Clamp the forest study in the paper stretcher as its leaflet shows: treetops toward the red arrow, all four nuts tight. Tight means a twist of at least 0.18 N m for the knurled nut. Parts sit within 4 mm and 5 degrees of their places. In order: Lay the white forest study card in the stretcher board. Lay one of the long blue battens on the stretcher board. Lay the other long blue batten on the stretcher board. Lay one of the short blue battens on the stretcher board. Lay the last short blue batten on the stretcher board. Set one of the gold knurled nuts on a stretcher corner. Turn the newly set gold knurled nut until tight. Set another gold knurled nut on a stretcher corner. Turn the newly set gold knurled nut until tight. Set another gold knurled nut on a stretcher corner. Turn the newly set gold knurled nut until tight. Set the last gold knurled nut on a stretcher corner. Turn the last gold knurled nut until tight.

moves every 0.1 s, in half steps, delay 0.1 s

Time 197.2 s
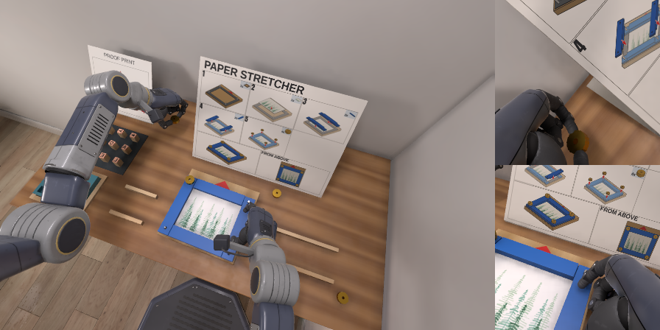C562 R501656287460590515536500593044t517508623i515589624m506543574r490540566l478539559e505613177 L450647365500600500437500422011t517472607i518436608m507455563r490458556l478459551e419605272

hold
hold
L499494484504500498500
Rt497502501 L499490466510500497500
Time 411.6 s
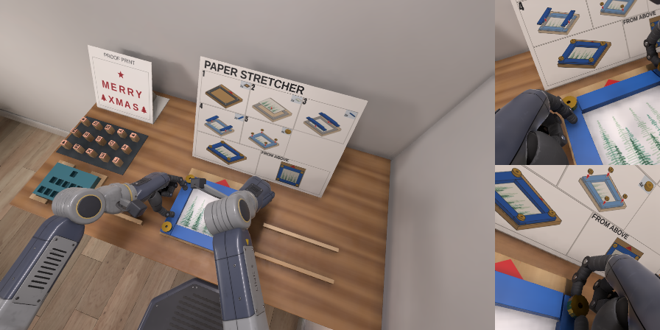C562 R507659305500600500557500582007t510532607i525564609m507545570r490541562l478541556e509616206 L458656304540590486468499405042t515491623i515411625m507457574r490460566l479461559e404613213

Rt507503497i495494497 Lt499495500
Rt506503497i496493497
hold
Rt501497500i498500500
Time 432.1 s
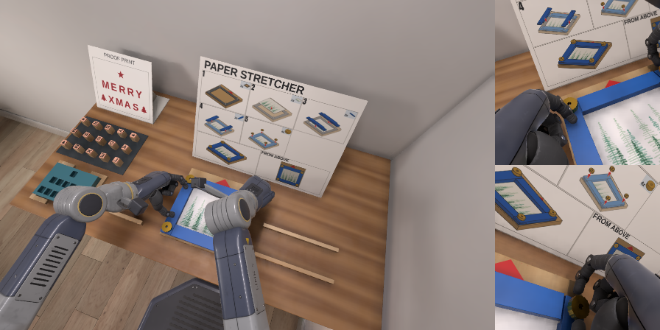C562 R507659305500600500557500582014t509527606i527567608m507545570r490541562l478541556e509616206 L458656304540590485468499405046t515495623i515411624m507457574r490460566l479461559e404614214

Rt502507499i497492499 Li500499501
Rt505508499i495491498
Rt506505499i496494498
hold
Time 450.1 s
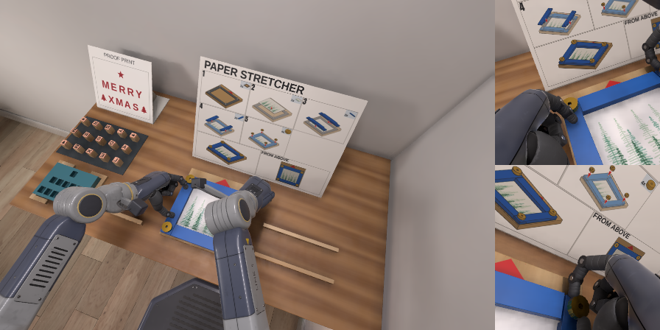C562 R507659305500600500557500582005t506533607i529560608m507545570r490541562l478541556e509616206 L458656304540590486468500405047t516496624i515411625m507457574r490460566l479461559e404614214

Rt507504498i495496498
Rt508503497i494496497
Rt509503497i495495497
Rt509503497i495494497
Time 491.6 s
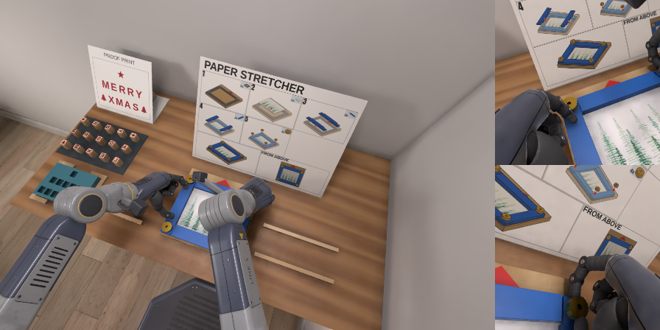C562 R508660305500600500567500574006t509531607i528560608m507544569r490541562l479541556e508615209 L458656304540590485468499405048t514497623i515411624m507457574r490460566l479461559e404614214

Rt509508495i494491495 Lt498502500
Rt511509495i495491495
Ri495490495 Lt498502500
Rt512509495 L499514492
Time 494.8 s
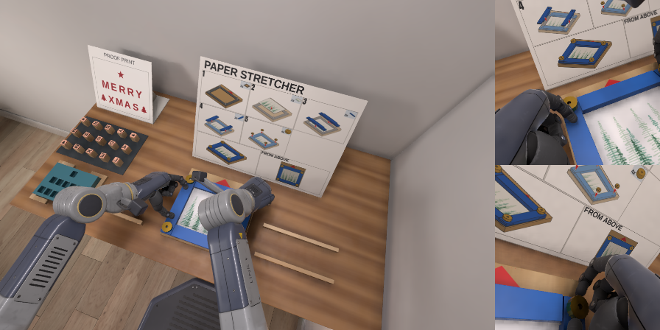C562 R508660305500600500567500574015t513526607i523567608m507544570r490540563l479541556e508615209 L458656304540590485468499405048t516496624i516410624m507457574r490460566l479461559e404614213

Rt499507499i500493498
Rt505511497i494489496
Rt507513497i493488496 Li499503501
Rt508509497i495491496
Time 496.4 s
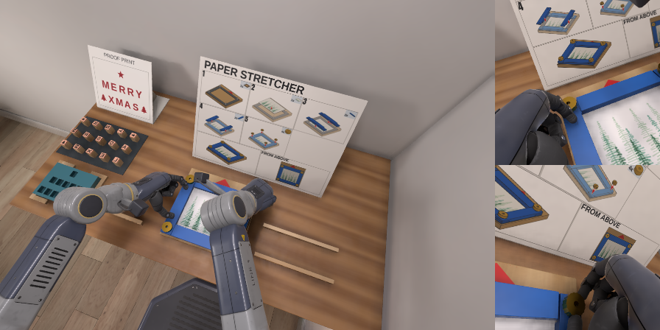C562 R509660305500600500567500574012t517528607i518565608m507544570r490540563l479541556e508616208 L458656304540591486468499405048t515496623i515411624m507457574r490460566l479461559e404614213

Rt491500500i509500500
Rt487502500i512497500
Rt489503500i509495500 Lt498498500
Rt496505500i503493499 L499514492
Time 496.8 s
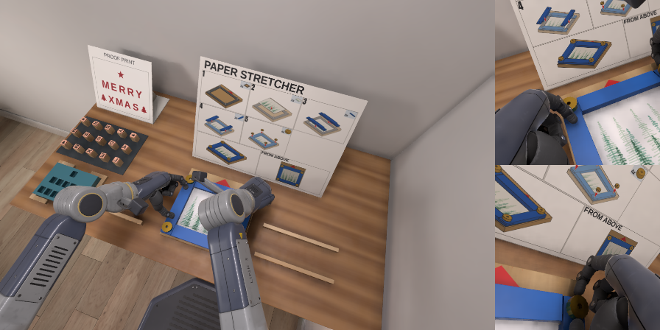C562 R508660305500600500567500574014t511527606i526567608m507544570r490540563l479541556e508615209 L458656304540590485468499405048t515497624i515411624m507457574r490460566l479461559e404614214

Rt503509498i497490497
Rt507512497i493488495 Lt498498500i499503500
Rt508509498
Rt508508498
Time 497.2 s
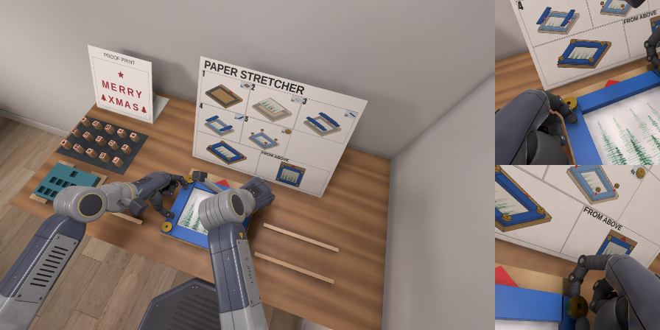C562 R508660305500600500567500574005t507532606i529560607m507544570r490540563l479541556e508615209 L458656304540590485468499405048t515497624i515411624m507457574r490460566l479461559e404614214

Rt508508497
Rt509508496i495491495 Li499502501
Ri494491495 Lt498497500
Rt510508495
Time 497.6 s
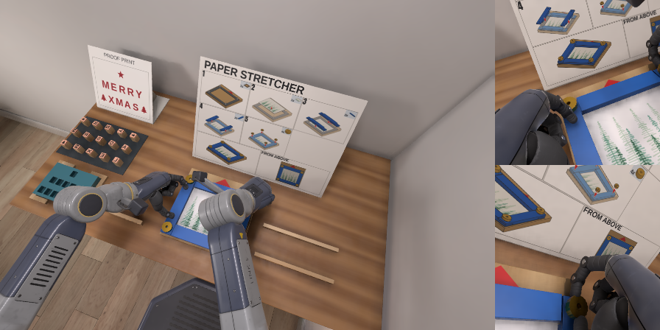C562 R508660305500600500567500574006t510532607i527561608m507544570r490540563l479541556e508615209 L458656304540590485467499405048t515496624i515411624m507457574r490460566l479461559e404614214

Ri494490494
Rt511509495
Ri498489495 Li499502500
Rt505497500i499500500
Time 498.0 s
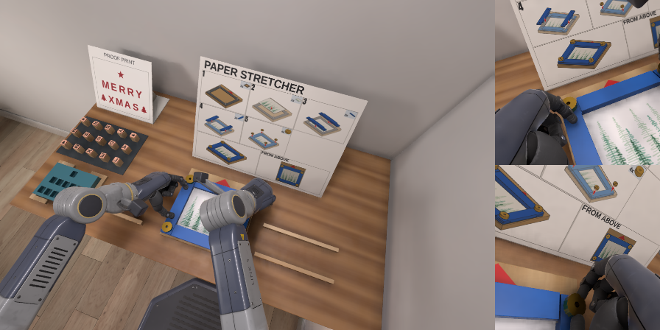C562 R509660305500600499567500574007t515532606i518562608m507544570r490540563l479541556e508616208 L458656304540591486468499405047t515496624i515411624m507457574r490460566l479461559e404614213

Rt503495500i499505500
Rt503494500i499506500
Rt500497500i502504500
Rt493499500i507501500 Li499503500
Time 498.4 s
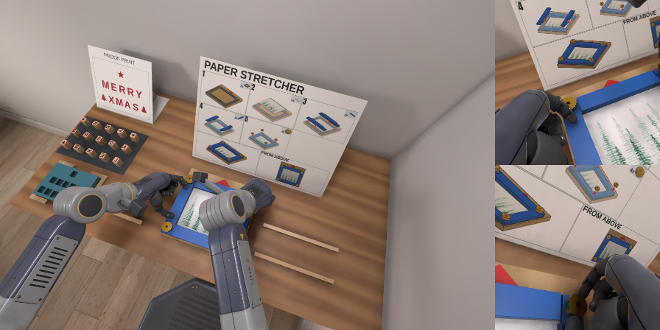C562 R508660305500600500567500574015t519526606i517567608m507544570r490540563l479541556e508616208 L458656304540590485468499405047t515496624i515411624m507457574r490460566l479461559e404614214

Rt489502500i511498500
Rt488503500i511496500
Rt494504500i506494499
Rt500508499i499491498
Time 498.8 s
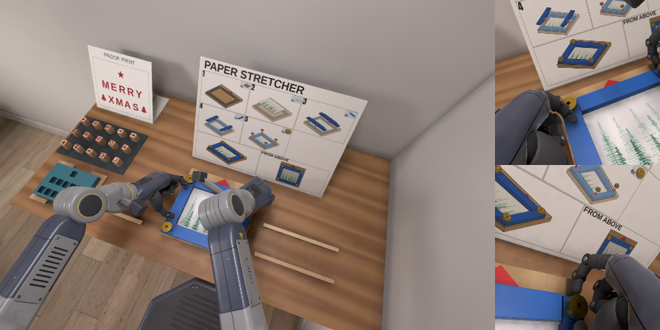C562 R508660305500600500567500574012t506528606i530565608m507544570r490540563l479541556e508615209 L458656304540590485468499405047t515496624i515411624m507457574r490460566l479461559e404614214

Rt506512497i494488496
Rt507512497i493489496 Lt498497500
Rt508508498 Lt498496500
hold
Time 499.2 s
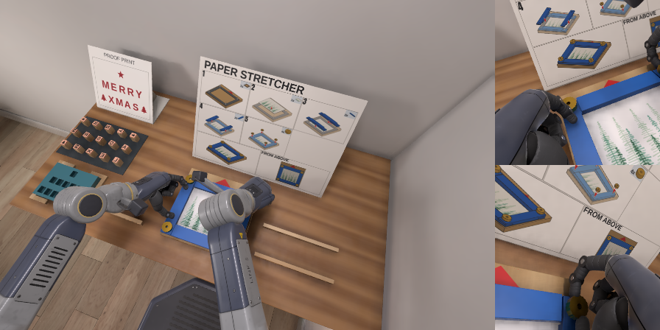C562 R508660305500600500567500574005t508533607i528561608m507544570r490540563l479541556e508615209 L458656304540590485467499405048t515496624i515411624m507457574r490460566l479461559e404614214

Ri496491495 Lt499495500
Ri496491495
Rt507508496
Rt508508496i495491495 Lt499495500
hold
Lt499494501
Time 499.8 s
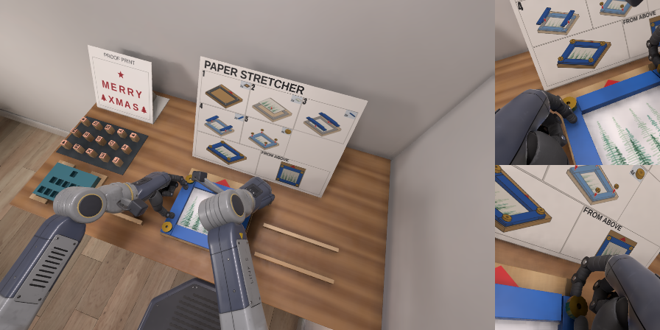C562 R508660305500600500567500574006t509532607i526562609m507544570r490540563l479541556e508615209 L458656304540590485467499405047t515495623i515411624m507457574r490460566l479461559e404614214

hold
Rt501497500i501501499
Rt500495500i502504499
Rt499495500
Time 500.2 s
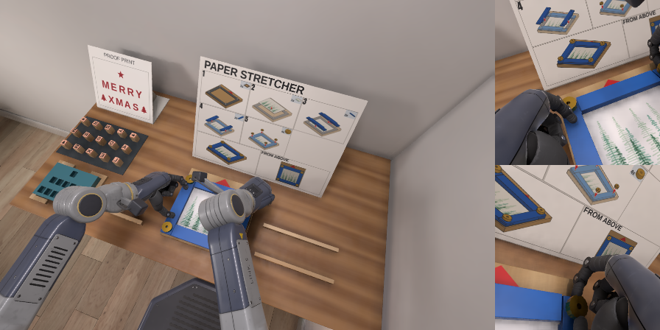C562 R508660305500600500567500574008t509531607i526563608m507544570r490540563l479541556e508615209 L458656304540590485467499406046t516495624i515410624m507457574r490460566l479461559e404614214

Rt497498500i502501500
Rt496500500i503499500
Rt496501500i504498500 Lt498495500
Rt498502500i503497500
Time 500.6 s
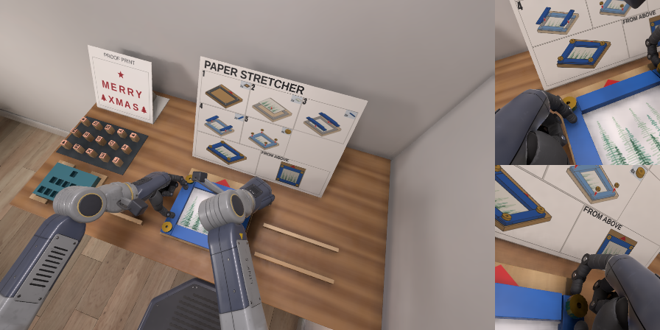C562 R508660305500600500567500574012t506527607i529565608m507544570r490540563l479541556e508616209 L458656304540590485467499406046t516495624i515410624m507457574r490460566l479461559e404614214

Rt502505499i499494499 Lt498495499
Rt506510498i495490497
Rt508513496i493488495
Rt508509498
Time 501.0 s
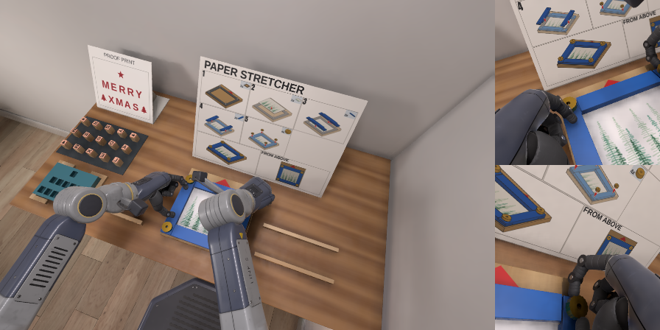C562 R508660305500600500567500574005t508532606i529560608m507544570r490540563l479541556e508615209 L458656304540590485467499405045t516493623i515411624m507457574r490460566l479461559e404614214

Ri494491495
hold
hold
Ri495491495 Lt499496500i500503500
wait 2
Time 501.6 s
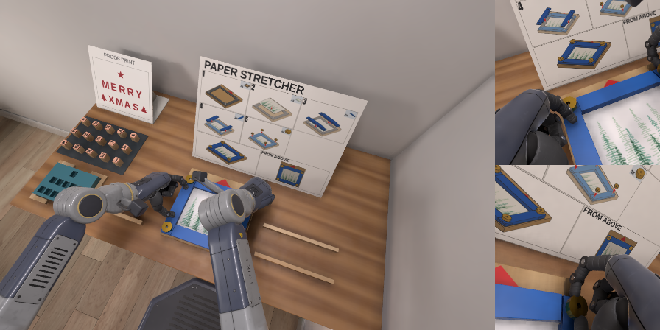C562 R508660305500600500567500574005t509532607i528561608m507544570r490540563l479541556e508615209 L458656304540590485468499405044t516493623i515410624m507457574r490460566l479461559e404613213

Li499504500
Rt507508496
Rt504508496 Lt499495500
Rt500502498i499497498
Rt497497500i502503500 Li499504501
Rt498495500i502504500 Lt497495501
Rt502495500i499504500
Rt507496500i494504500
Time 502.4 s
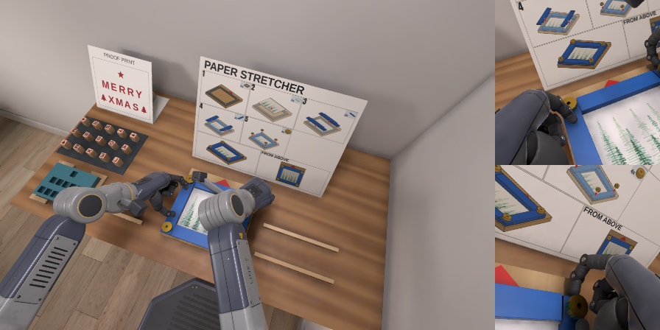C562 R508660305500600500567500574010t506529607i529564608m507544570r490540563l479541556e508615209 L458656304540590486468499405043t516491624i515411624m507457574r490460566l479461559e404614213

Rt510497500i491503500
Rt501500500i499500500 Lt497497500
Rt499500500i499501500m500500501 Lt497498500
Rt502499500i495502500m500499504r500500502l500500502 Lt498499500
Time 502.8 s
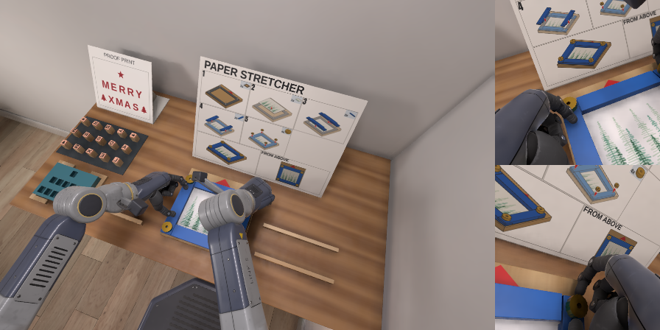C562 R508660305500600500567500574015t513526607i524567608m507544570r490540563l479541556e508615209 L458656304540590485468499405042t516491624i515411624m507457574r490460566l479461559e404614214

Rt505498500m500499504
R500500500500496500500t504497500i495502500r500500502 L499514492t498500499i499503500
R498498502500482500500i498501499r500500502l500499501
R498496502500474500500
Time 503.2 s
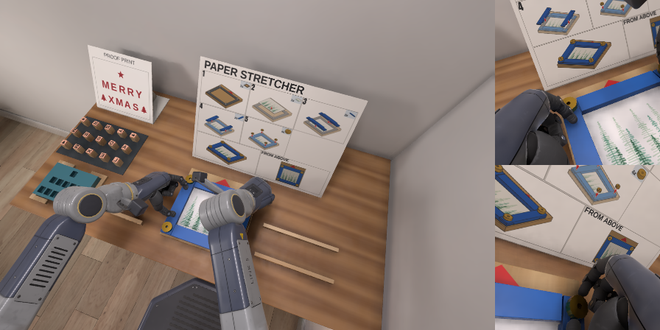C562 R508660305500600500565500576018t517524607i517570608m507543574r490540565l478541558e508616209 L458656304540590485468499405043t516491624i515411624m507457574r490460566l479461559e404614214

R498496500502482500500l500499501 L499514492t498500500
hold
L499516492
Rt500501499l501499501
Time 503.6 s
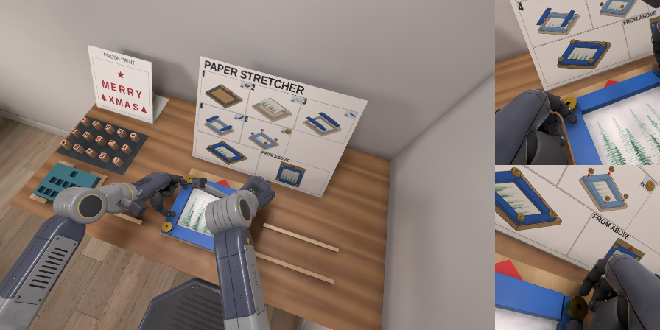C562 R508659306500600500557500583019t517523607i517570607m507543574r490540566l478540559e509616206 L458656304540590486468500405043t516492623i515411624m507457574r490460566l479461559e404613213

Rt501510500i501491501
Rt500506499i500498499
Rt501509497i502492496m500500498r500501498l500501498
R500500500t500500499i501496498m499500500r500500499l500501500
Rt501508496i502488496m500500498r500500498l500501498
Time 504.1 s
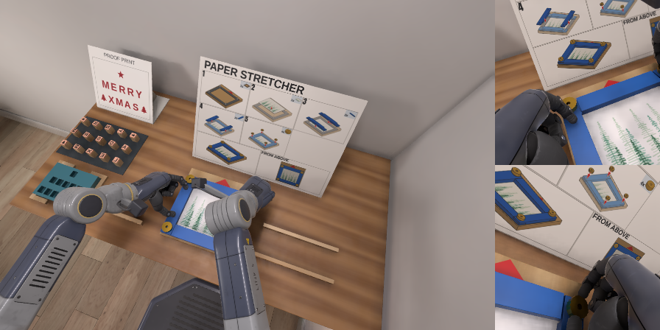C562 R508659306500600500557500582011t517529606i518566607m507543573r490540566l479539559e509616206 L458656304540590486468500405043t516492623i515411624m507457574r490460566l479461559e404613213

Rt502516493i503482492m500500497r500500497l500500498
Rt502519491i503481490 Lt498500500i500502500
Rt502521490i504480489m500500497r500500497l501500498 L499516492
Ri503479489m500500497r500500497l501501498
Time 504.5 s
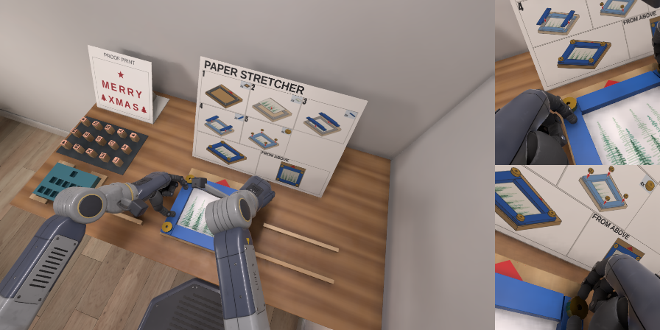C562 R508659306500600500557500582011t518528606i518564607m506543570r490540562l479540557e509616206 L458656304540590486468499405043t516492623i515411624m507457574r490460566l479461559e404613213

Rt501521489i502479488m500500497l501501498 Lt498501500
Rm500500497r500500497l500500498
R498502500498506500500m500500497l500500498
R498502498498520500500m500500497r499501497l500500498
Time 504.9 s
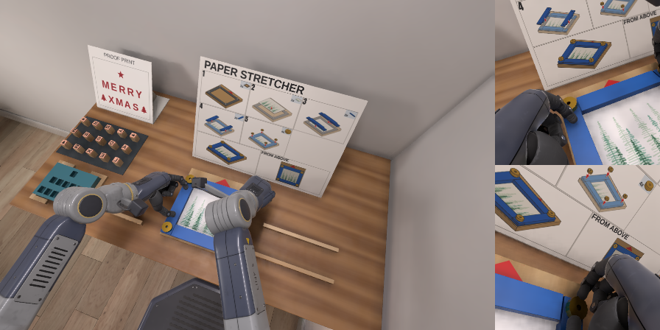C562 R508659306500600501557499582010t517528607i518564608m506543567r491540560l479540554e509616206 L458656304540590486468499405043t516492623i515411624m507457574r490460566l479461559e404614213

R498502498500530500500
R500502498500532500500t504521488m500501498l500501498 Li499502500
R500502496500526500500
hold
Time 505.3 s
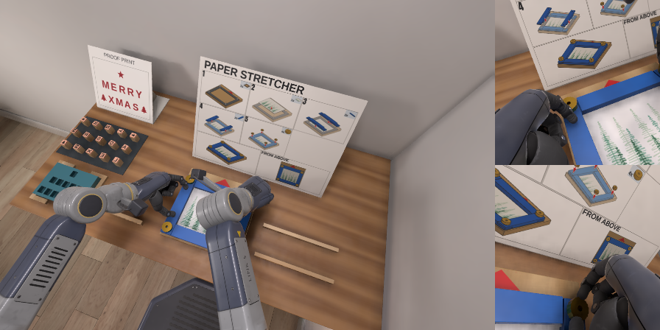C562 R507659306500600500571500571010t514529607i518564608m506544564r490541557l479541552e508615210 L458656304540590486468499405043t516492623i515411624m507457574r490460566l479461559e404613213

Rt508521488m500501500r500502499 Lt496501501
hold
hold
R500502496498512500500
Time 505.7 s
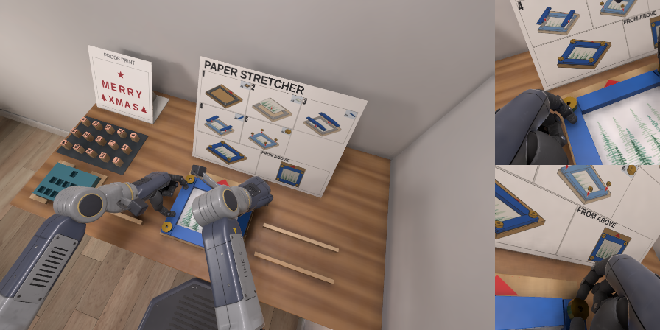C562 R507659306500600501574499567011t513529607i518564608m506545563r490542556l478541551e508615211 L458656304540590485468499405043t516492624i515411624m507457574r490460566l479461559e404614214

R500502496498526500500 Lt496502500
R500502496500526500500
Lt496503500
R503502494498506500500 Li498501501
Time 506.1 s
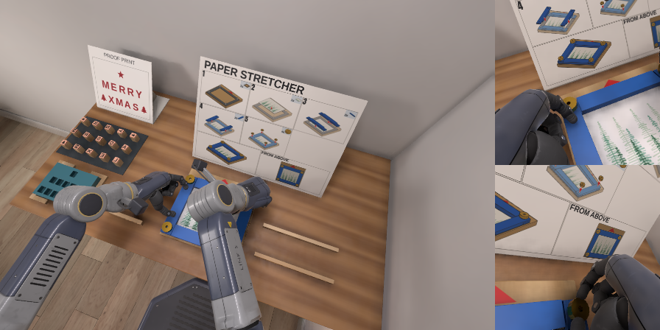C562 R507659306501600501582499558011t512529607i518564608m506545563r490543556l478541551e507614214 L458656304540590485467498405043t516492624i515411624m507457574r490460566l479461559e404614214

Lt495504500
Rt510521488
R500502496500512500500 L499516492t496504499
R500502496500524502500 Lt496505499
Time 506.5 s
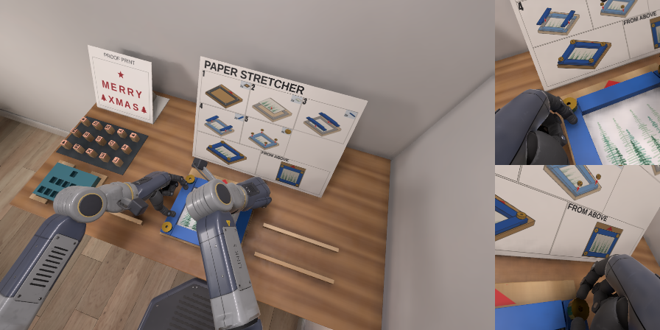C562 R507659306501600500582499557011t512529607i518564608m506545563r490543556l478541551e507614214 L458656304540590485468499405043t515492624i515412625m507457574r490460566l479461559e404614214

R501502494498524502500 Lt496505499i499500500
R501502494498514500500t511522487i503480488
Lt496505500i499499500
hold
